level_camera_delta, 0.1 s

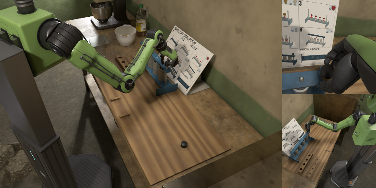R 155 746 1105, -11 96 26, 99 14 -10, 36, tips 14 22 124, 25 73 125, 6 72 125, -10 41 61. Base. Camera 969, 0 66 75, 100 0 0

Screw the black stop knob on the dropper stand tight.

R500499502475451489502t501499500i500501500m500501500r500499503 B500500500
